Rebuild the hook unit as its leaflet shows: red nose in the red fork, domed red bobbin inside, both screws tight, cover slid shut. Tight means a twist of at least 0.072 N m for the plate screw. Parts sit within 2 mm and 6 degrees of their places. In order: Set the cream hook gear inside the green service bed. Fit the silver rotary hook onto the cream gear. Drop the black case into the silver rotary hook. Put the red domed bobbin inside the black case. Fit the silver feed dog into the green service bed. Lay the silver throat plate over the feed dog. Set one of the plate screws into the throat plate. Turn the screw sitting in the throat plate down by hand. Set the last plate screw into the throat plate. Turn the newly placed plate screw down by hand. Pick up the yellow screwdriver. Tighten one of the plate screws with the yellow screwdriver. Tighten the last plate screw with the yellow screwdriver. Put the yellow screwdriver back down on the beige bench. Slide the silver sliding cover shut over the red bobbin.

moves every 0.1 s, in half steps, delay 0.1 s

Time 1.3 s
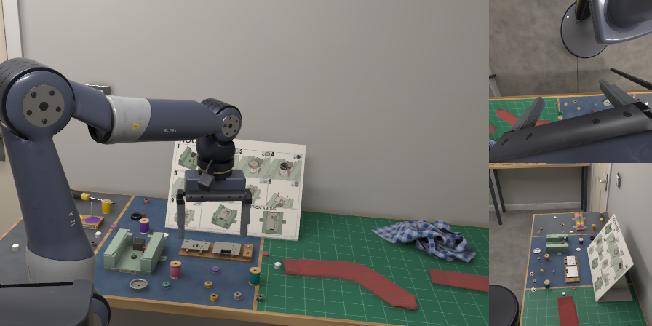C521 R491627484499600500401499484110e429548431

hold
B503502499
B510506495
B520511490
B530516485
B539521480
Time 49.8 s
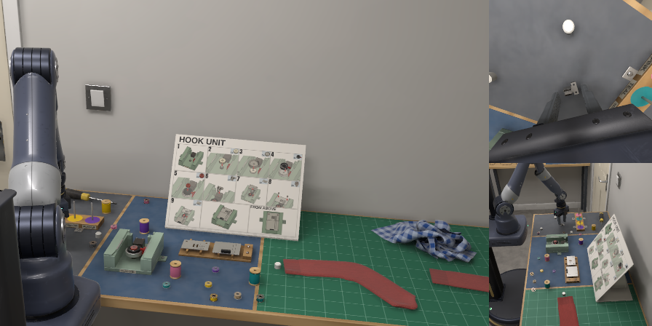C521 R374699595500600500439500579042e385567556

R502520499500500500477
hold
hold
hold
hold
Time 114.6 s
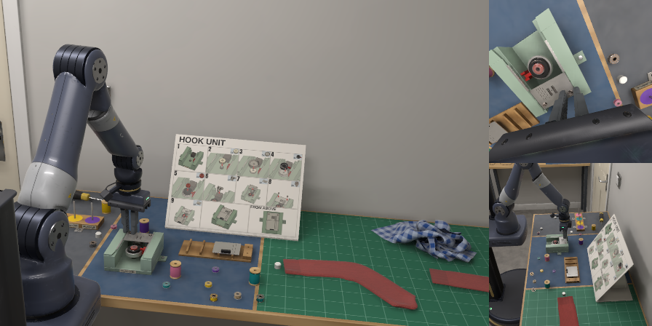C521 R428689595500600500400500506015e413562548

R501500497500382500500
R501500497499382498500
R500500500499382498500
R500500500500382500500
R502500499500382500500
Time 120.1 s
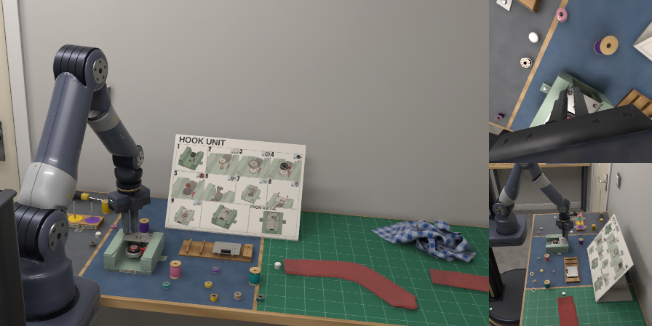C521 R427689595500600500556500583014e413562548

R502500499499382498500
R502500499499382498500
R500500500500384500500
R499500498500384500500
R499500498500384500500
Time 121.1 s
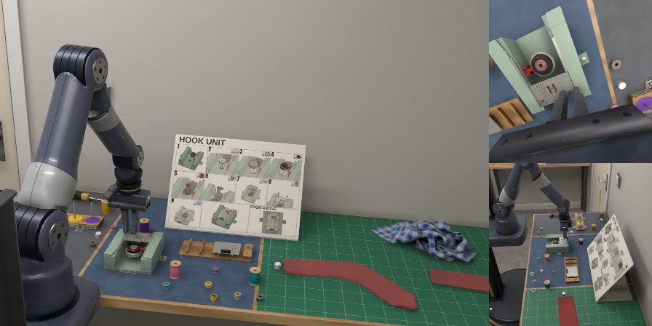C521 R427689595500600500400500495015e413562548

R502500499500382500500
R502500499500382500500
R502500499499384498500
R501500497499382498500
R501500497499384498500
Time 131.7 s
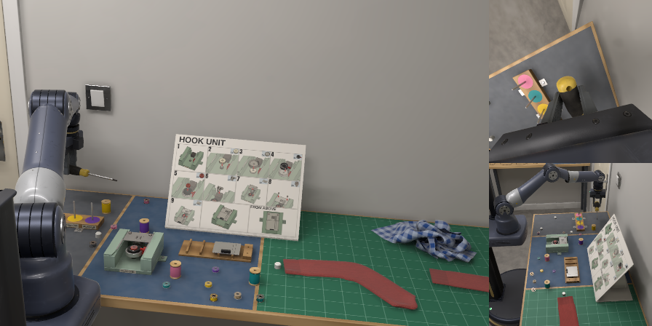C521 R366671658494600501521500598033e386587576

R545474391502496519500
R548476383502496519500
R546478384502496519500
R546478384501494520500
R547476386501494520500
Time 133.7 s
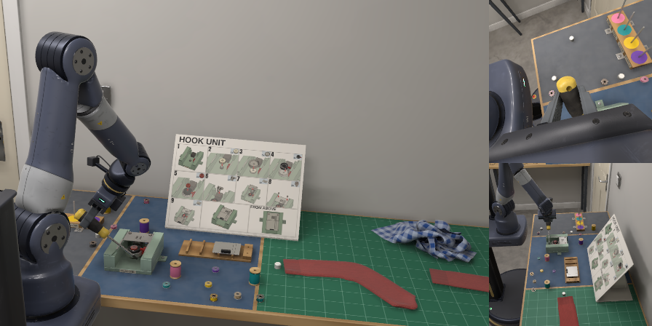C521 R405670570443582505509500600033e413552526

R548460494498500472500
R559454494497500466500
R563458492496500464500
R568462494496500464500
R573468494496500464500
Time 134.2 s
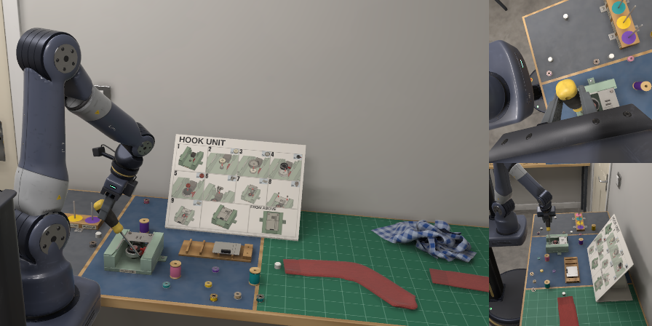C521 R419661569467594503509500600032e405549513

R579474493495500462500
R577478494498500463500
R565474493498500468500
R549462496498496472500
R523444507498484483500
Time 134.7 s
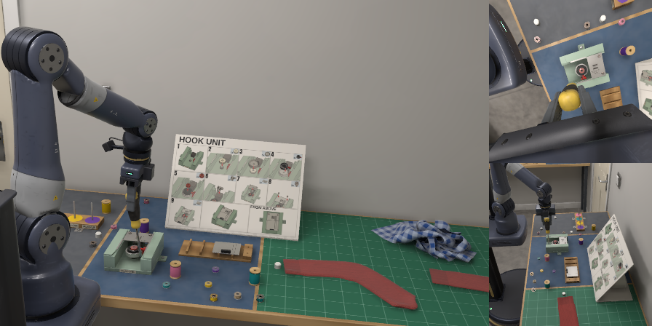C521 R438653567495600500509500600031e402548508

R505438515498468492500
R500460518499442498504
R500484518498420501500
R501494520498410501500
R502496521499410503500
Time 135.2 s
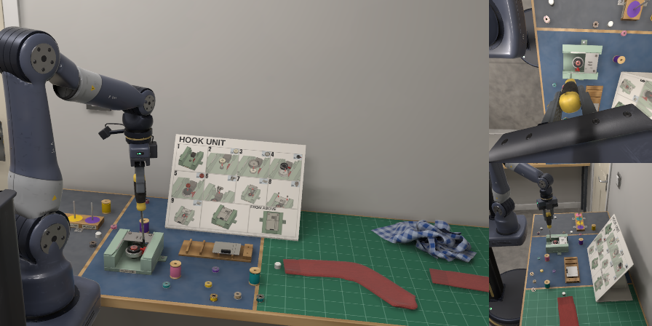C521 R440643571501600499460501591031e401548506

R502498523499410503500
R503500525500410500500
R503500525500410500500
R502500523500410500500
R502498523500410500500
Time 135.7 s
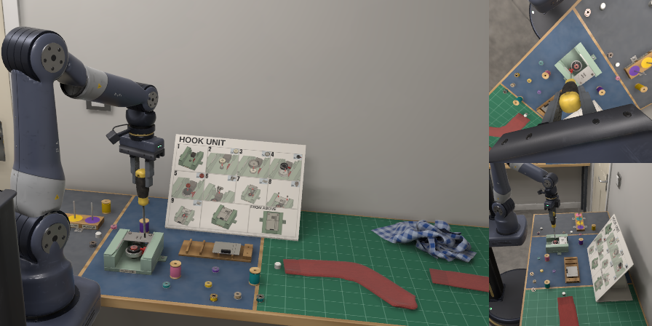C521 R440643578500600500405500531031e403549512

R503498525500410500500
R503500525498410501500
R503500525500410500500
R502500523500412500500
R502498523500410500500
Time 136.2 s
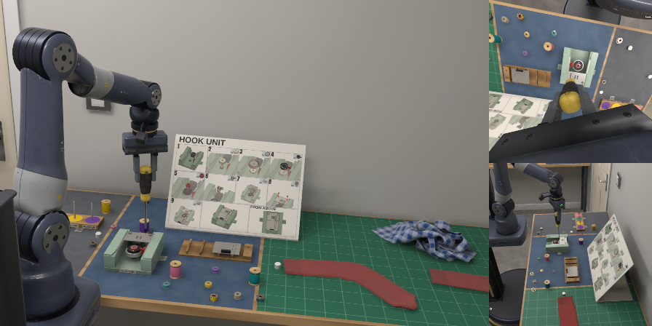C521 R441643585500600500414500449031e406549517

R503498525500410500500
R504498522500414500500
R502500519500424500500
R501498515500440500500
R501498511500458500500
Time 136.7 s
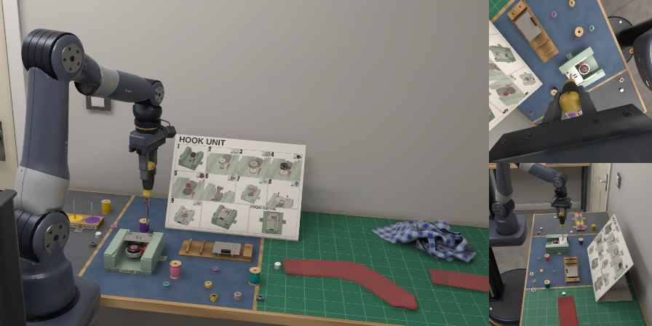C521 R441643591500600500474500403031e408551522

R501498506500474500500
R501500502500488500500
hold
hold
hold
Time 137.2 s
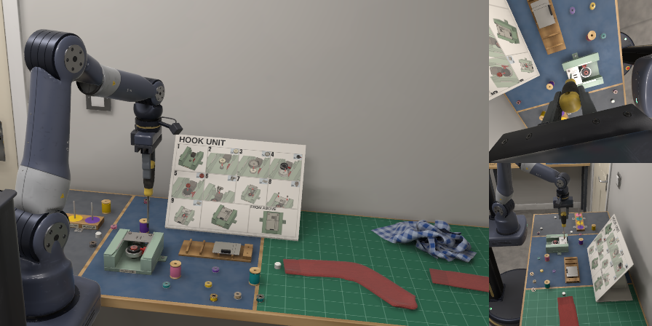C521 R442643592500600499491499400031e408551523

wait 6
R499500498
hold
hold
R502508504500498500500
R505516506502496499500
R505518506502494499500
R504516505
R504510503500498500500
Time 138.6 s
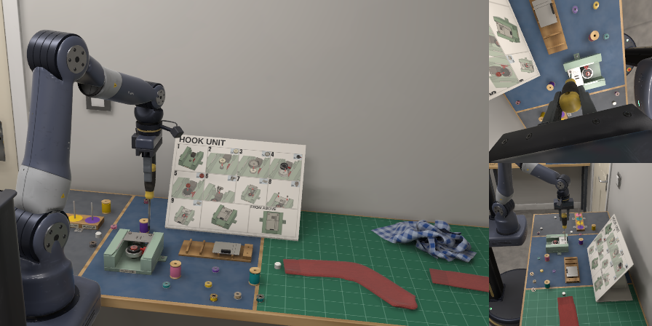C521 R442646594500600500494500400031e409552525

R503504501
R500506500
R499512498
R499516498
R499518498
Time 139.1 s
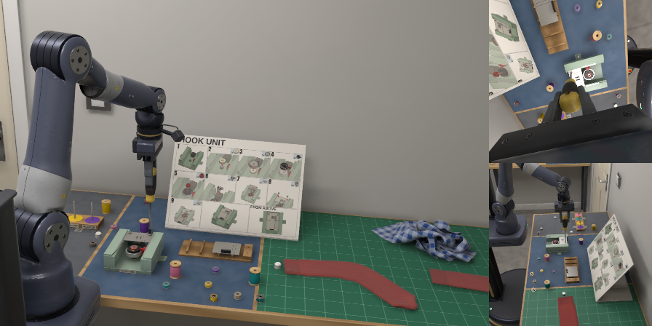C521 R443649594500600500495500400031e410552526

hold
R499518498500506500490
R501518497500536500500
R500518496498572501500
R498518496499588503500
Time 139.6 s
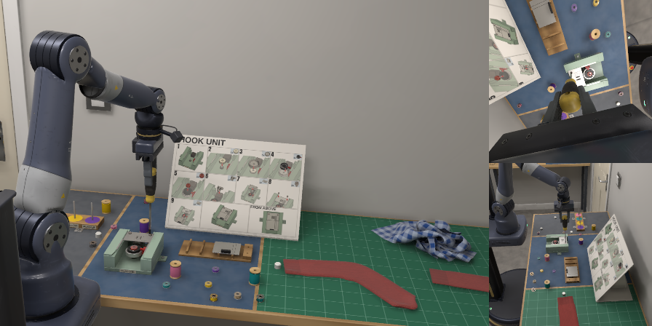C521 R442649594500600501483501401031e410552526

R497518495501590502500
R496518495501590502500
R496518497499592503500
R496518497499590503500
R495518498499592503500
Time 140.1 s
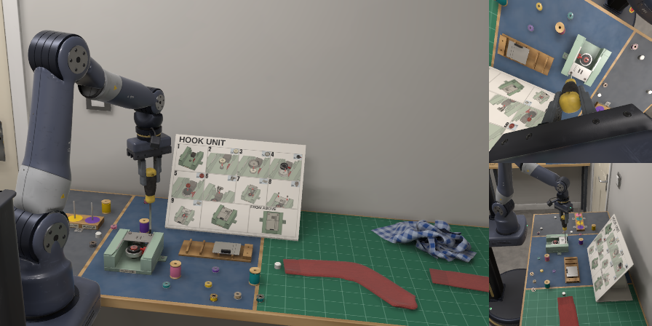C521 R442649593501600500412501453031e409552525

R495518498501590502500
R495518498502592504500
R496518500502590504500
R496518500502590504500
R495518503502590504500
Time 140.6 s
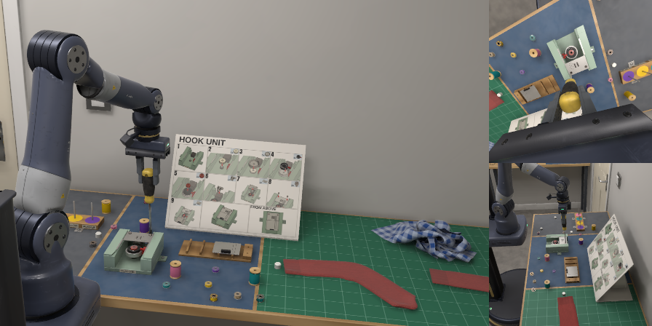C521 R441649593501600500404501527031e409551525

R495518503502590504500
R496518502502584504500
R496518502502576504500
R497518504502572504500
R497518504502570504500
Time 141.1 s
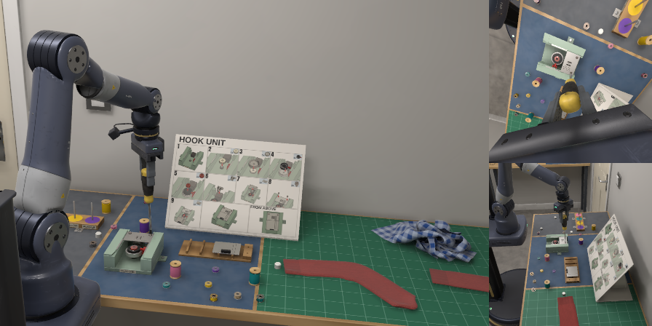C521 R441649593501600500457501590031e409552525

R499518503502570504500
R500512500501570502500
R500512500500572500500
R498512501500568500500
R500512500500544500500
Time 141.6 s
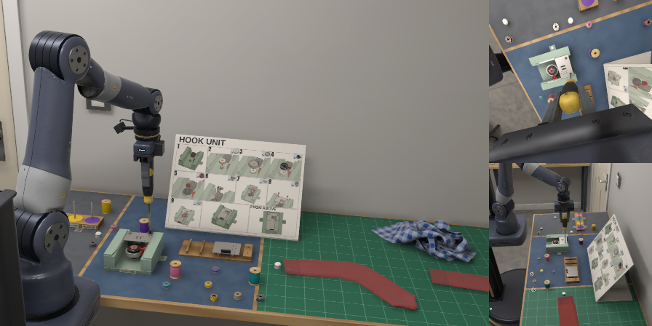C521 R440650594500600500513500599031e409552526

R499512498501518502500
hold
hold
R500498500
R499486498498500501500
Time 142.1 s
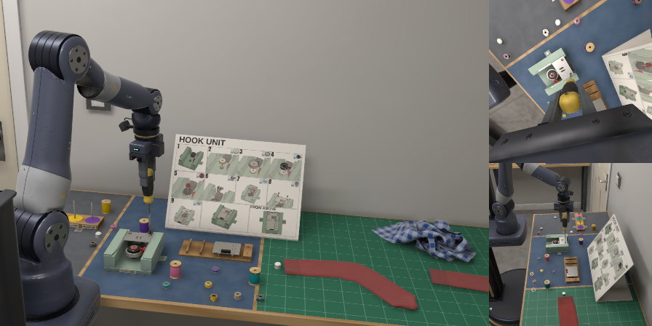C521 R440650594501600501531499595031e409552526

R496478497498486501500
R494472496500464500500
R489486496500436500500
R488496497498414501500
R486498498498400501500
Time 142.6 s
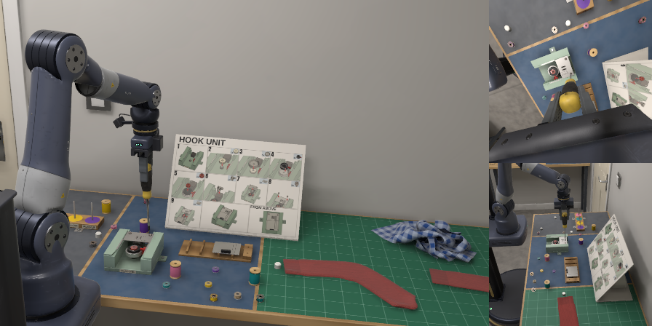C521 R439646594500600500496500600031e408551524

R485496496500394500500
R485496496500394500500
R485496496499390498500
R486498498499390498500
R488496499498392501500
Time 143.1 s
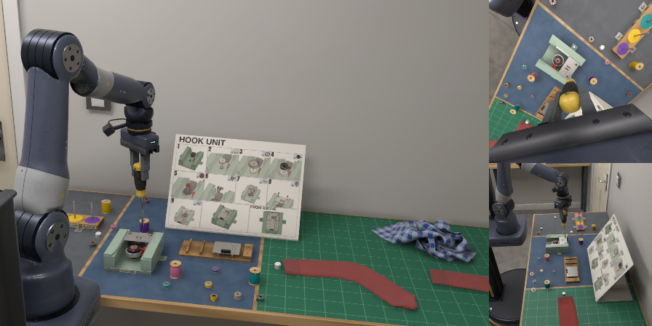C521 R435645593500600500413500550031e406550522

R488496499498390501500
R488496499500390500500
R487496502500392500500
R486496503499392498500
R486498503499392498500
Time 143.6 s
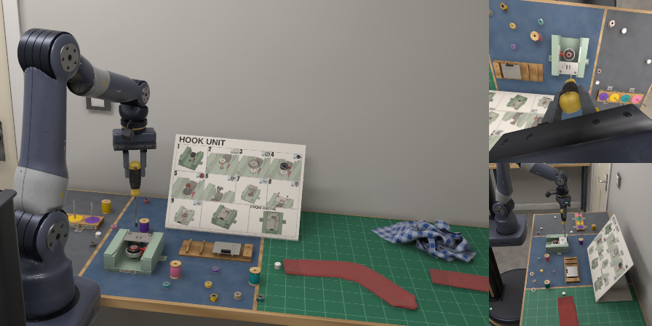C521 R431644594500600500412500452031e405550521

R487496502500394500500
R487496502500404500500
R490498503500420500500
R492498502500442500500
R496498500500462500500
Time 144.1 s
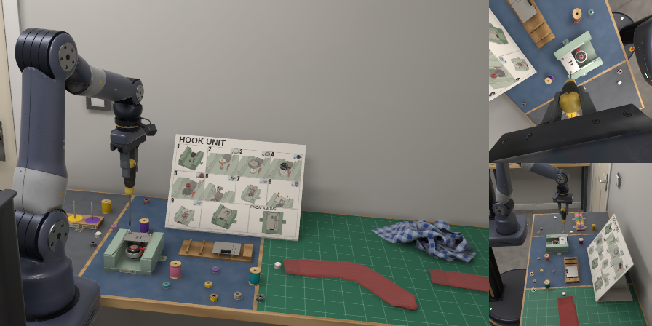C521 R428644594500600500480500402031e404550521

R497498499500482500500
hold
hold
R502500499
hold
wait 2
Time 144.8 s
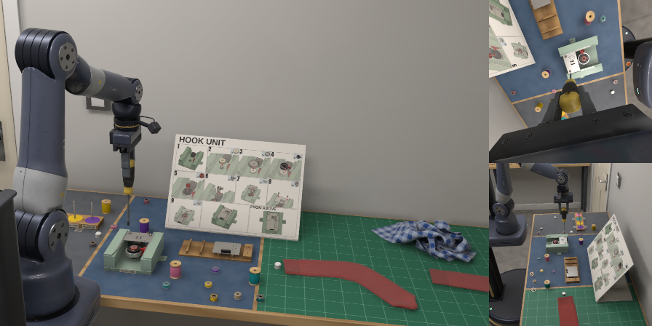C521 R427644594500600500492500400031e404550521

R502502499500492500500
R502506499500484500500
R503510501500476500500
R503512501500472500500
R503510501500474500500
R503506501500482500500
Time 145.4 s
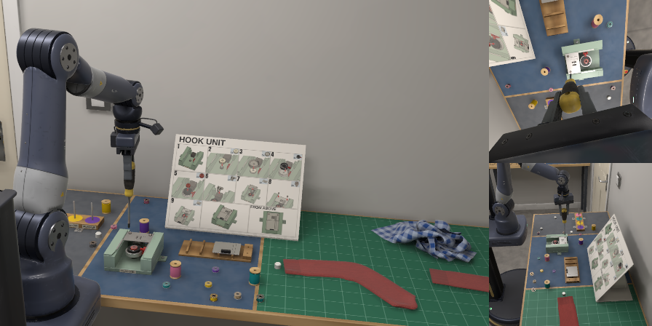C521 R428646595500600500511500401031e405550523

R502504499500490500500
R502502499
R502506499
R500512500
R499516498
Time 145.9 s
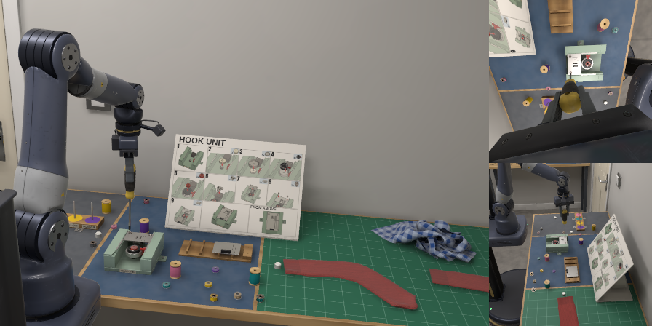C521 R428648595500600500517500401031e405551524

R499514498
R499510498
R500508500500506500500
R499508498501538502500
R501508497501572502500
